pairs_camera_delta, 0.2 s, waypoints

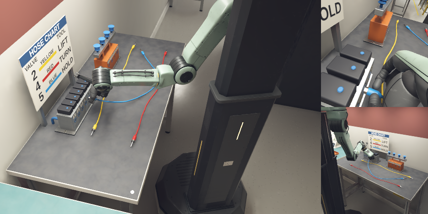R -317 -38 1353, -43 67 61, 25 -56 79, 3, tips 21 39 129, 25 69 132, 8 55 75, -14 52 67. Base. Camera 976, 5 -72 -69

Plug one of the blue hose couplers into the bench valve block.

position x=+14 y=-8 z=-19 rotation rx=+0.2 ry=-0.7 rz=-0.4 grip=+5 thumb thumb_x=+0 thumb_y=-5 thumb_z=+0 index index_x=-1 index_y=+5 index_z=-1 middle middle_x=+0 middle_y=-1 middle_z=+2 ring ring_x=+0 ring_y=-1 ring_z=+2 | base forward=+0 left=+0 turn_left=+0.0
